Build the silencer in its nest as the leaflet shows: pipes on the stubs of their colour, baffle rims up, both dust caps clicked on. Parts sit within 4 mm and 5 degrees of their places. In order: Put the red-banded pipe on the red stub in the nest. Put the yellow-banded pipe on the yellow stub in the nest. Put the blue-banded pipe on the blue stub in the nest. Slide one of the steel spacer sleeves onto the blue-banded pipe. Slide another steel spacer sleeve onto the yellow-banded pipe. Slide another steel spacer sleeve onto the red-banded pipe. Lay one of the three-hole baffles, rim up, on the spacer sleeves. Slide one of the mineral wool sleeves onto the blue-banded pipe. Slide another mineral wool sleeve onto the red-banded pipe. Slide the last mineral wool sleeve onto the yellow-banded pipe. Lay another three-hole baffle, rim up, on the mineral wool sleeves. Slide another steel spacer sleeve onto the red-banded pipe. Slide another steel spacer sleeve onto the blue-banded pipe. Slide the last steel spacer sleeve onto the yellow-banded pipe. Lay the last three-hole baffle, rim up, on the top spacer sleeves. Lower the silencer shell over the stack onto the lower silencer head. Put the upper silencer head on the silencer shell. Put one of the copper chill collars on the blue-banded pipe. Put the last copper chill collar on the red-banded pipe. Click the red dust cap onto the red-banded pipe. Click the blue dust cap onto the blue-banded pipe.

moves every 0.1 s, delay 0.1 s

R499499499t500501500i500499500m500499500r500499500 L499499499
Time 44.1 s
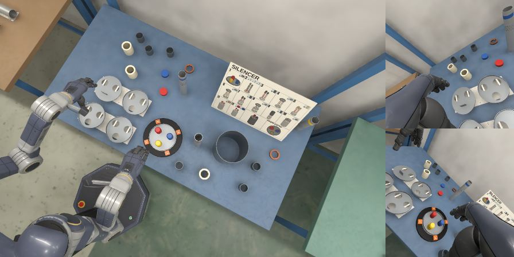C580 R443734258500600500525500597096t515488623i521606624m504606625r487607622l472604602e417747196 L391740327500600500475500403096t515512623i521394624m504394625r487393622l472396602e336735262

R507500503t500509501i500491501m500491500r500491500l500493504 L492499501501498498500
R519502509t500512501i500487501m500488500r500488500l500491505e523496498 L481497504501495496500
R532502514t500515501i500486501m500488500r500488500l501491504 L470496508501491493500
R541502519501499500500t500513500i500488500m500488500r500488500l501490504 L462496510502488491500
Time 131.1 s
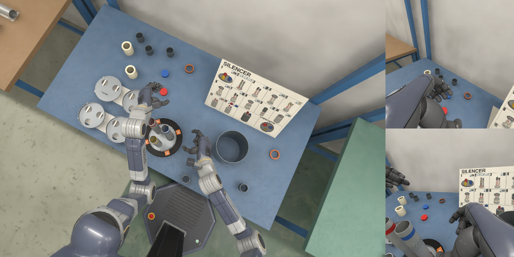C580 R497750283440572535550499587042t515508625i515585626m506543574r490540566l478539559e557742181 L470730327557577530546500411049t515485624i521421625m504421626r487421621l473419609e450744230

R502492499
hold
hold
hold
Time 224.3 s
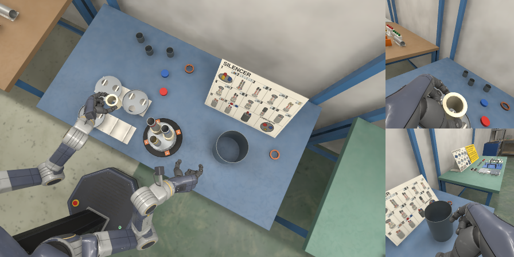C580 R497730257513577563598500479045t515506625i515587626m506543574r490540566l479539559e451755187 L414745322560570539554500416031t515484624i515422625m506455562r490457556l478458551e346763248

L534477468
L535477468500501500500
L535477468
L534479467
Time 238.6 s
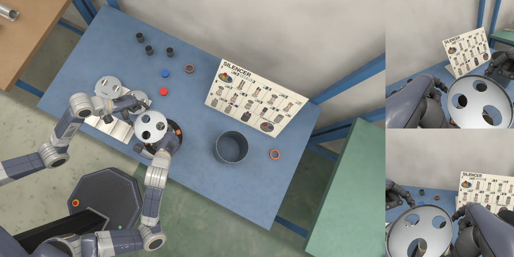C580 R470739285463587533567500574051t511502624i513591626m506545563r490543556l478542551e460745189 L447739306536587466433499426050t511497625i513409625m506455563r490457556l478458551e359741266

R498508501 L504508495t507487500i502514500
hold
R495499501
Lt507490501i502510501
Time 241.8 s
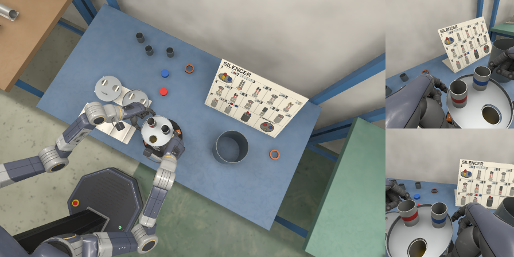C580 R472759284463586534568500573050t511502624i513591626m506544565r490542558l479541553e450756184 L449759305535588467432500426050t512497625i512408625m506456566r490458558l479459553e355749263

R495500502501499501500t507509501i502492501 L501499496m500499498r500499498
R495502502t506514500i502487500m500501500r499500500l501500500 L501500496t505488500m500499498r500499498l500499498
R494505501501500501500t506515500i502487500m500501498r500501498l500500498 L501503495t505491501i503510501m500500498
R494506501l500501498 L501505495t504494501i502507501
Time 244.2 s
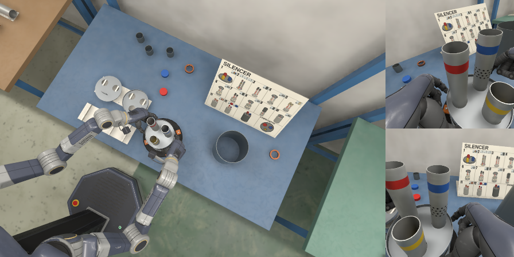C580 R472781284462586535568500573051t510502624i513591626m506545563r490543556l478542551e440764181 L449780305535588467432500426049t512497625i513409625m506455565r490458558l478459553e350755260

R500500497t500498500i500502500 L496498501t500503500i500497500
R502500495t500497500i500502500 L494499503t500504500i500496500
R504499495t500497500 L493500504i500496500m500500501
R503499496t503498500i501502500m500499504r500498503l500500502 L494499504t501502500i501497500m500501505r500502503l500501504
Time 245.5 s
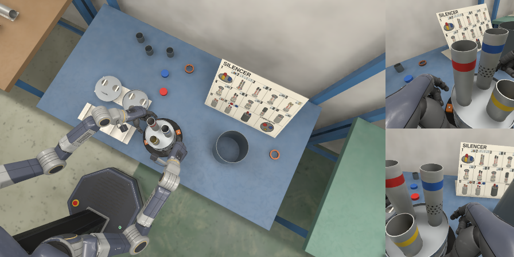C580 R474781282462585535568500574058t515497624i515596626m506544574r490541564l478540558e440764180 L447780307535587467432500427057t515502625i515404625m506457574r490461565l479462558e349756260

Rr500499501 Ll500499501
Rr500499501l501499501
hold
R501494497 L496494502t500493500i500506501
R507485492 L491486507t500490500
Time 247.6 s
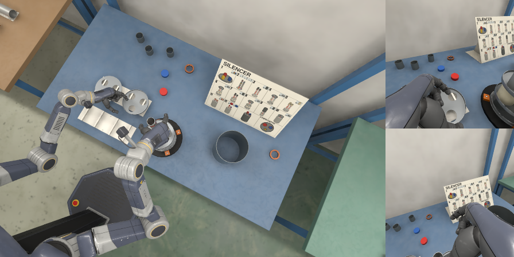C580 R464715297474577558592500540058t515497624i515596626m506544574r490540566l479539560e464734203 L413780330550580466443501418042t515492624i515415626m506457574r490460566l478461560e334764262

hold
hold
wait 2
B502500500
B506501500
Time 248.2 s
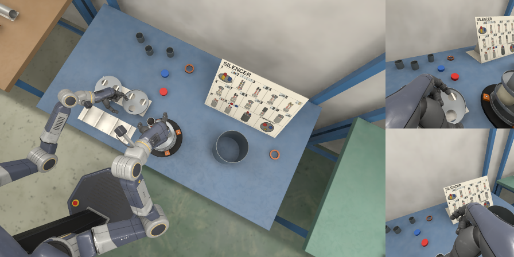C580 R463714297475576559592500539058t515497624i515596626m506544574r490540566l479539560e464733204 L413779330550580467443501418042t515492624i515415626m506457574r490460566l478461560e334764262

B513503500
B520504500
B526505499
B532506499
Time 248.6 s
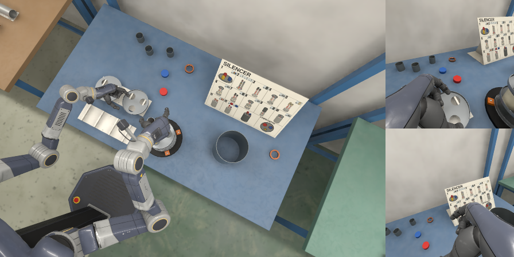C580 R465714303475576559592500539058t515497624i515596626m506544574r490540566l479539560e465733210 L415779336550580467443502418042t515492624i515415626m506457574r490460566l478461560e336764268

B538507500
B542507500
B546508499
B549509499
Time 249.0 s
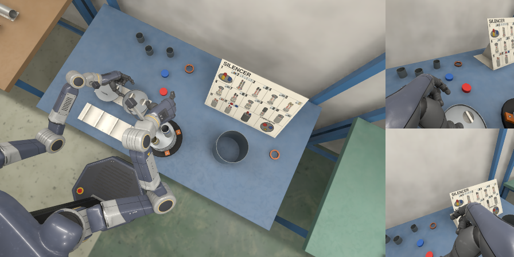C580 R470714320475577559592500539058t515497624i515596626m506544574r490540566l479539560e470733225 L420779353550580466443501418042t515492624i515415626m506457574r490460566l478461560e341764284

B552510499
B554510500
B555510500
B555510499
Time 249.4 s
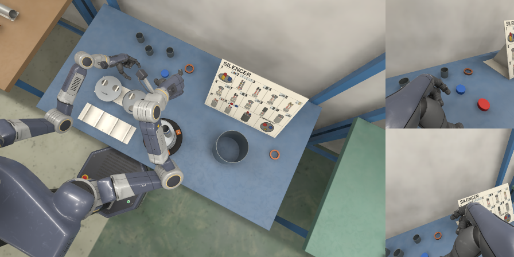C580 R477714343475577559592500539058t515497624i515596626m506544574r490540566l479539560e477733248 L427779376550580466442501418042t515492624i515415626m506457574r490460566l478461560e347764306

B555510499
B553510499
B550510499
B547509500
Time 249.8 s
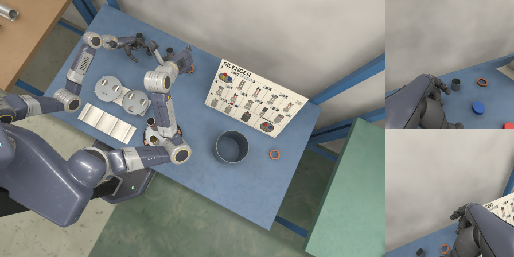C580 R485714366475577559592500539058t515497624i515596626m506544574r490540566l479539560e484733271 L435780400550580466442501418042t515492624i515415626m506457574r490460566l478461560e355764330

L498498498500500500500 B544508500
B539507499
B534506499
B528505500
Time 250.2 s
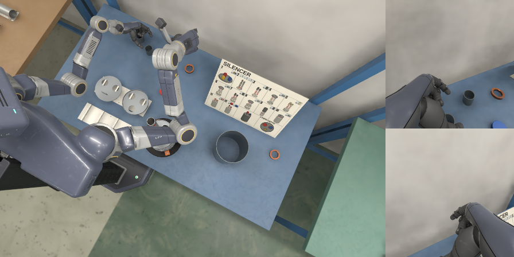C580 R491714385475577559592500539058t515497624i515596626m506544574r490540566l479539560e490733290 L441780418549580466442501419042t515492624i515415626m506457574r490460566l478461560e361764349

B522504500
B515503500
B508502500
hold
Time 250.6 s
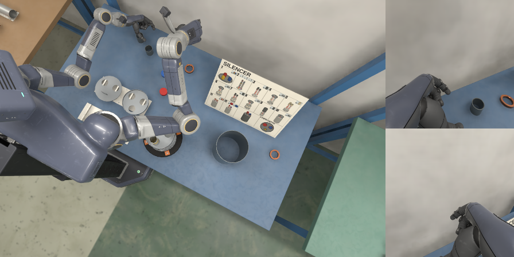C580 R493714393475577559592500539058t515497624i515596626m506544574r490540566l479539560e493733300 L443780426549580466442501419042t515492624i515415626m506457574r490460566l478461560e364764359

hold
hold
hold
hold
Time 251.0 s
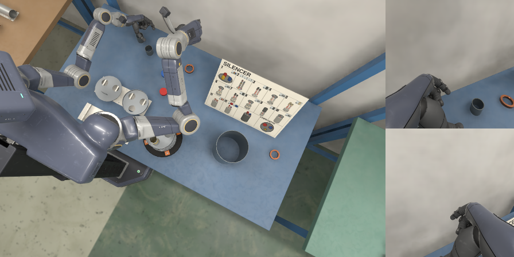C580 R493714393475576560592500539058t515497624i515596626m506544574r490540566l479539560e493733300 L443779426550580466442501419042t515492624i515415626m506457574r490460566l478461560e364764359

hold
hold
hold
L486504502499499499500
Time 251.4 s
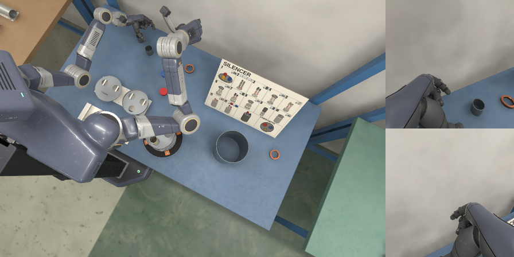C580 R493714393475577559592500539058t515497624i515596626m506544574r490540566l479539560e493733300 L443779426550580466442501419042t515492624i515415626m506457574r490460566l478461560e364764360

L474509506498497498500
L469512512498496497500
L467515517498496496500
L466516520497496496500
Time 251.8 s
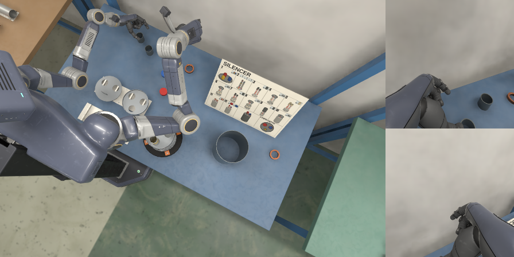C580 R493714393475577559592500539058t515497624i515596626m506544574r490540566l479539560e493733300 L433784430554577466446501416042t515492624i515415626m506457574r490460566l478461560e360767358

L466517520497496496500
L468515518498496496500
L471514516498496497500
L477510513498497497500
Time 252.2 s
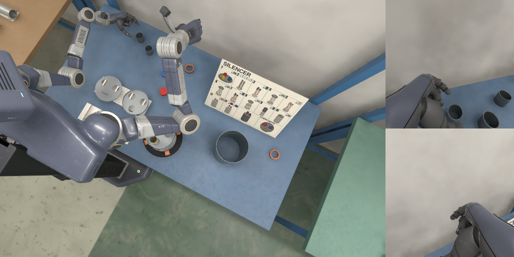C580 R493714393475577559592500539058t515497624i515596626m506544574r490540566l479539560e493733300 L419791439560573467451501413042t515492624i515415626m506457574r490460566l478461560e355768360

L485507508499498498500
L492503504
L497500501500499500500
hold
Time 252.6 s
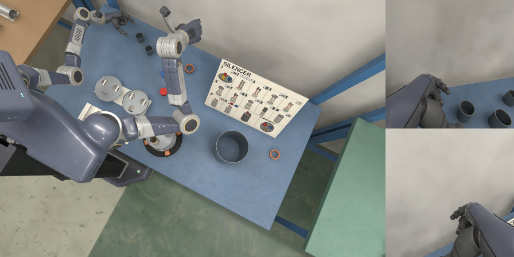C580 R493714393475577559592500539058t515497624i515596626m506544574r490540566l479539560e493733300 L413794443563571467454500411042t515492624i515415626m506457574r490460566l478461560e354767361

hold
L499500499
hold
L504504497
L511512494
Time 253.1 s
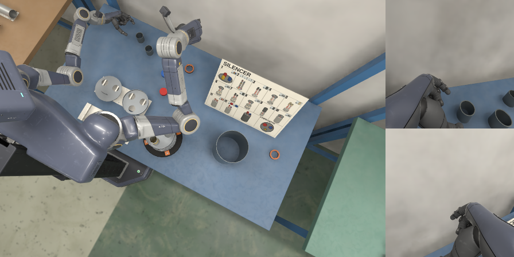C580 R493714393475577559592500539058t515497624i515596626m506544574r490540566l479539560e493733300 L414794443563571468454500411042t515492624i515415626m506457574r490460566l478461560e354767361

L517518491
L519520489
L517518491
L513514493
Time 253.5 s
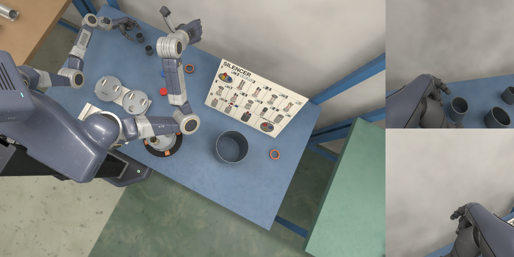C580 R493714393475577559592500539058t515497624i515596626m506544574r490540566l479539560e493733300 L421802439563571467454500411042t515492624i515415626m506457574r490460566l478461560e355768359

L507508495
L502503497
hold
hold
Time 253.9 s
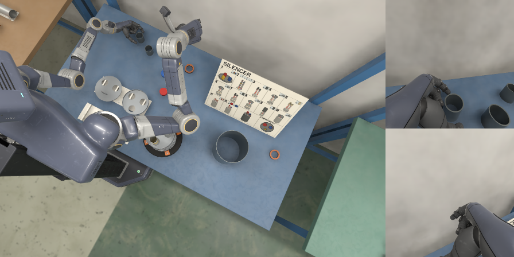C580 R493714393475577559592500539058t515497624i515596626m506544574r490540566l479539560e493733300 L424805438563571467454500411042t515492624i515415626m506457574r490460566l478461560e355769358

Lt500491500i500507500
Lt500487500i500510500
Lt500488500i500511500
Lt500490500i500511500
Lt500493500i500506500
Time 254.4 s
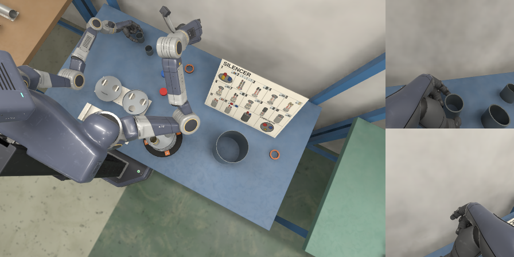C580 R493714393475577559592500539058t515497624i515596626m506544574r490540566l479539560e493733300 L424805438563571468454500411024t515480624i515425626m506457574r490460566l478461560e355769358

Lt500502500i500503499
Lt501496499i501509498m500500499r500500499l500500499
Lt501489497i502515496m500500497r500500497l501500497
Lt501483496i502517496
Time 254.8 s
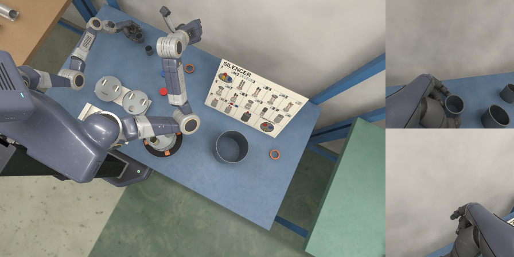C580 R493714393475577559592500539058t515497624i515596626m506544574r490540566l479539560e493733300 L424805438563571467454500411023t515480625i515428625m506457573r490460565l478461559e355769358

Li501515496m500500497r500500497l501499497
Lt501482496i501517496m500500497r500500497l501500498
Lm500500497l500500498
Lm500500497r500500497l500500498
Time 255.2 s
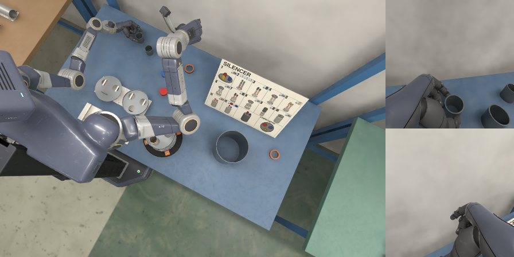C580 R493714393475577559592500539058t515497624i515596626m506544574r490540566l479539560e493733300 L424805438563571467454500411021t515479624i515429625m506457569r490460561l479460556e355769358

hold
Li503517496m500500497r500499497l500499498
R502498495500498500500 L499492499
R509496488500494500500 L500479498m500500497l500499498
R516495480500490500500 L502469490500503500500m500499498r499499499l500499498
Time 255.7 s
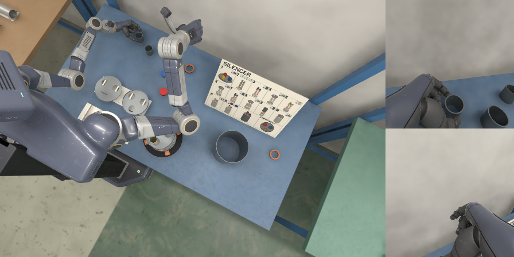C580 R494713392474577559591500541058t515497624i515596626m506544574r490540566l479539560e493733300 L424803438563571468454500411021t515479624i515429625m506457565r490459558l479459553e355769358

R521493474500487500500 L505463477500506500500
R523491472500485500500 L508464466500509500500
R522491473500485500500 L510468460500511500500m500499499r500499499
R518493477500488500500e504495485 L510473457499512500500
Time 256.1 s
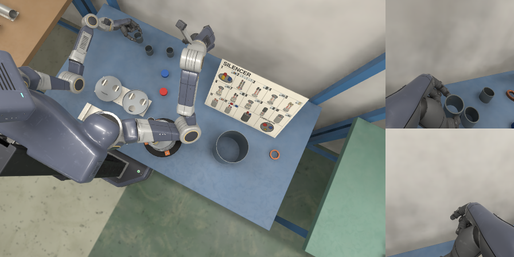C580 R503710380462577552581500559058t515497624i515596626m506544574r490540566l479539560e494734292 L427788426559571462445500416022t515479624i515429625m506456563r490459557l478458551e355770354

R513495484501491500500 L511475455499513500500
R507496490500494500500 L511476454499513499500
L511477454500513499500
R499499499500500499500 L511477454500513500500
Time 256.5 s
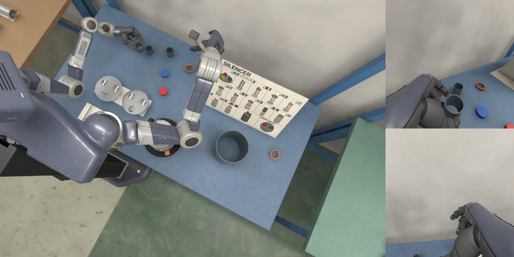C580 R509709374456576547573500568058t515497624i515596626m506544574r490540566l479539560e495732287 L432777406551571451431500428022t515479624i515429625m506455562r490458556l478458551e354772350

L511477454499513500500
L511476455499513500500
L511476454500513500500
L511476454500512499500
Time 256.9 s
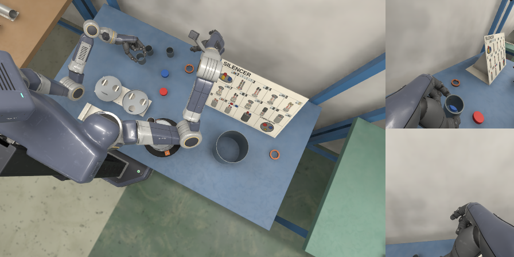C580 R509709374457577547573500568058t515497624i515596626m506544574r490540566l479539560e496732287 L437767385540571442418500443022t515479624i515429625m506455562r490458556l478458551e354772348

L511477454499512499500
L511477454499513500500
L510476455500513500500
L511476454500512500500e517494499
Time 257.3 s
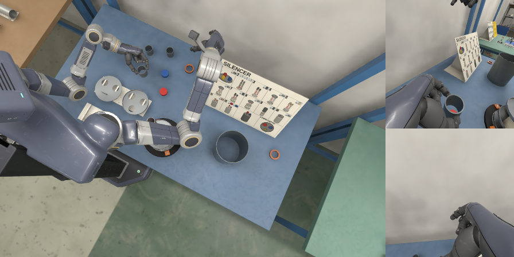C580 R509709374457577547573500568058t515497624i515596626m506544574r490540566l479539560e496732287 L441757364528571435409500459022t515479624i515429625m506455562r490458556l478458551e358771347

L511477454500512500500e519493498
L511476454500512500500
L511476454499512499500
L510477454499513499500
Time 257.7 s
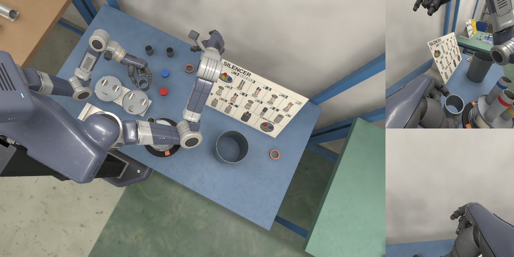C580 R509709374457577547573500568058t515497624i515596626m506544574r490540566l479539560e496732287 L446746343516571432403500477022t514479624i515429625m506455562r490458556l478458551e366768347

L511477454500512500500
L511477453500512500500
L511480452500513500500
L511485453500512500500t503483496r500499499
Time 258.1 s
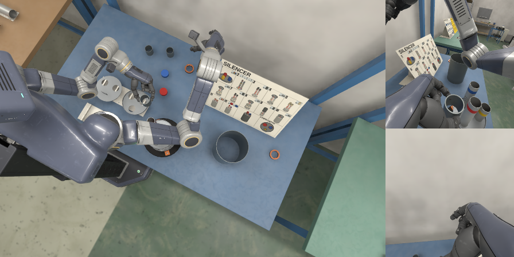C580 R509709374457577547573500568058t515497624i515596626m506544574r490540566l479539560e496732287 L451737322502571430400500496022t514479624i515429625m506455562r490458556l478458551e376762346

L510491455499511499500
L507499465499509499500
L504508480500505500500
L501510492500502500500
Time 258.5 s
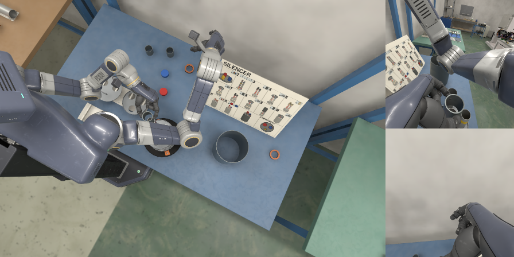C580 R509709374457577547573500568058t515497624i515596626m506544574r490540566l479539560e496732287 L455735305491571430401500512022t516479624i515429625m506455562r490457556l478458551e383758342

L499506498
hold
L498499500
hold
L499501501500500499500
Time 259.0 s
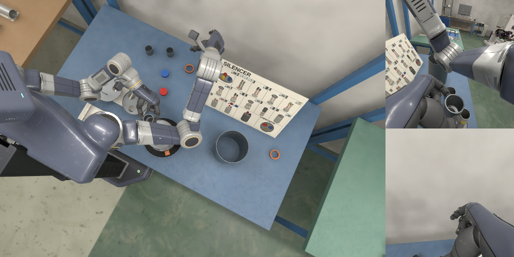C580 R509709374457577547573500568058t515497624i515596626m506544574r490540566l479539560e496732287 L455737304491571430401500513022t516479624i515429625m506455562r490457556l478458551e382759341

L499504502499500499500
L499506502
L499508500
L498513499
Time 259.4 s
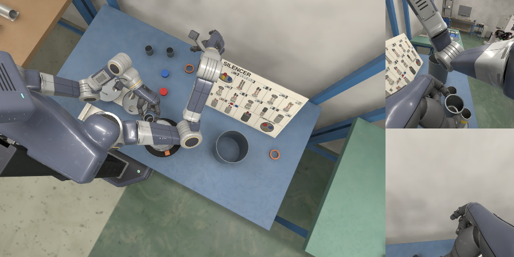C580 R509709374457577547573500568058t515497624i515596626m506544574r490540566l479539560e496732287 L456739305491570429401500513022t516479624i515429625m506455562r490457556l478458551e380760341

L498519499
L499524500
L499528500
L498530500
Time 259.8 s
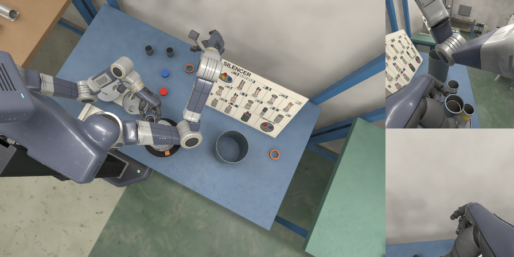C580 R509709374457577547573500568058t515497624i515596626m506544574r490540566l479539560e496732287 L456747305491570429401500513022t516479624i515429625m506455562r490457556l478458551e376763340

L498530500
L499530500
L499530500
L498528500
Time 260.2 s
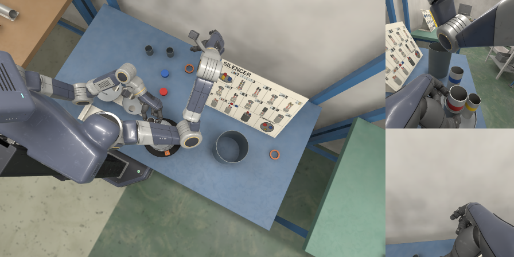C580 R509709374457577547573500568058t515497624i515596626m506544574r490540566l479539560e496732287 L456761305491570429401500513022t516479624i515429625m506455562r490457556l478458551e369768339

L498525500
L499520500
L499514500
L498508499
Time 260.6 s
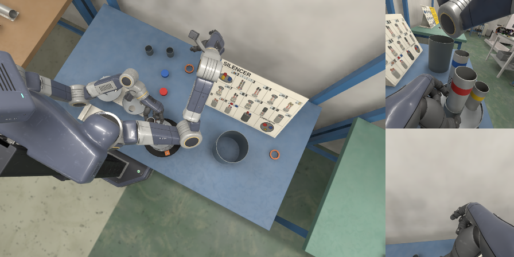C580 R509709374457577547573500568058t515497624i515596626m506544574r490540566l479539560e496732287 L456772305491570429401500513022t516479624i515429625m506455562r490457556l478458551e364770338

hold
L499499500
hold
Lt500483496
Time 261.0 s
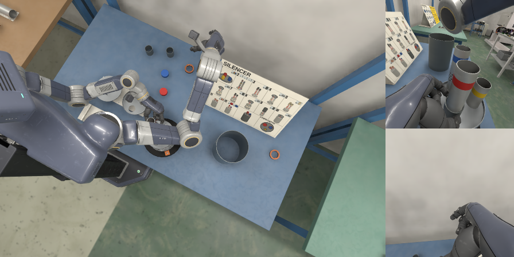C580 R509709374457577547573500568058t515497624i515596626m506544574r490540566l479539560e496732287 L456775305491570429401500513022t516479624i515429625m506455562r490457556l478458551e363771337

Lt500491499i501509499
Lt501500500i500501500
Lt501502500i500499500
Lt500503500i500498500
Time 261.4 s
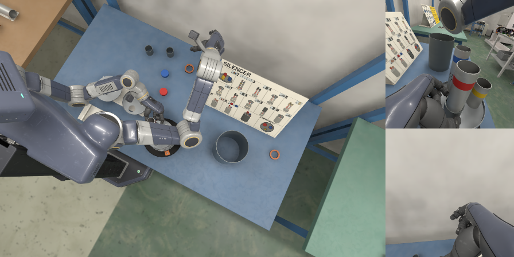C580 R509709374457577547573500568058t515497624i515596626m506544574r490540566l479539560e496732287 L456775305491570429401500513024t516480624i515428626m506455562r490457556l478458551e363771337

Lt500503500i500497500
Lt500507500i500492500m500501503r500501502l500501501
Lm500501506r500502506l501503503
Lr500502506l501502505
Lm500500506r500503504
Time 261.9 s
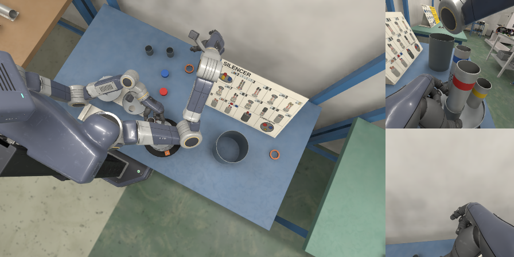C580 R509709374457577547573500568058t515497624i515596626m506544574r490540566l479539560e496732287 L456775305491570429401500513034t516487624i515420626m506456565r490458558l478460552e363771337

Lt499500500m500500506r500500504l500500502
Lr500499503l500500502
Lr500499503
Lm500500501r500500502l500500502
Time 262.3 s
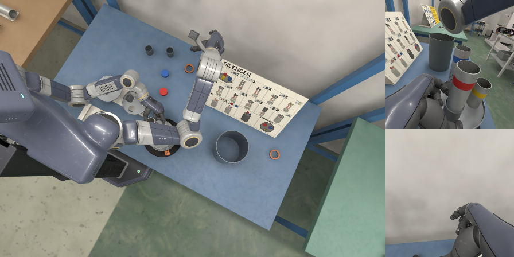C580 R509709374457577547573500568058t515497624i515596626m506544574r490540566l479539560e496732287 L456775305491570429401500513036t515488624i515419626m506456573r490460564l479461556e363771337

Ll500500502
hold
L499496506t500504500i500495500
L501490517l501500501
L502481526
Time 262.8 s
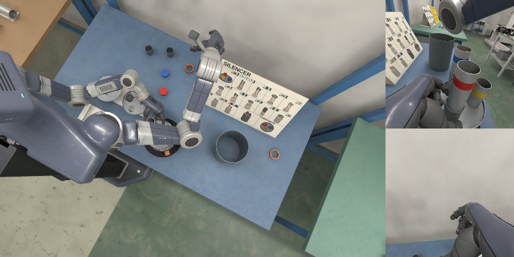C580 R509709374457577547573500568058t515497624i515596626m506544574r490540566l479539560e496732287 L456774306491570429401500513037t515489624i515418626m506456574r490460566l478461559e364770338

L502473530i500499500
L500471533500499500500
L496475536500497500500
L491487541500494500500
